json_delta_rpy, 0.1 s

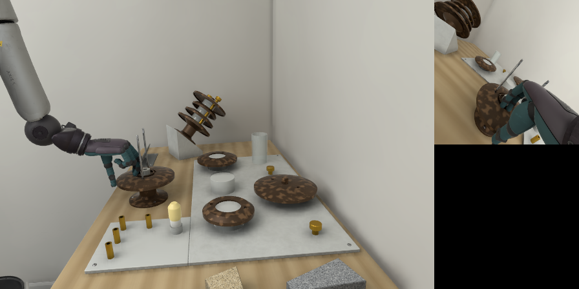R 391 349 908, 30 24 -92, 77 51 38, 49, tips 13 -8 124, 22 55 125, 4 56 124, -10 40 66, -21 39 60. Base. Camera 853 -296 1197, -29 91 -28, 95 29 -5

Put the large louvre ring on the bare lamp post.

{"arm": {"grip": 0.70, "thumb": {"thumb_x": -0.6, "thumb_y": -4.7, "thumb_z": -2.6}, "middle": {"middle_x": 0.0, "middle_y": 1.3, "middle_z": -0.2}}}
